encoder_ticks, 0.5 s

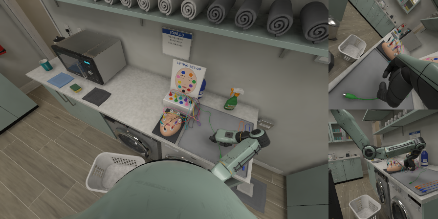R joints 49 23 77 40 -109 -111, 494 -294 94, 16 -3 -99, 35 94 3, 5, tips 22 39 128, 24 74 131, 8 53 89, -13 48 80. Torso joints 839. Base. Camera 104 8 912, 60 7 -80, 11 -99 0
2610,2315,2923,2505,810,780,5,22,39,128,24,74,131,8,53,89,-13,48,80,839,0,0,2048

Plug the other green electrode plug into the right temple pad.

2660,2382,2739,2439,798,691,4,22,40,128,24,74,131,7,52,89,-13,48,80,839,0,0,2048
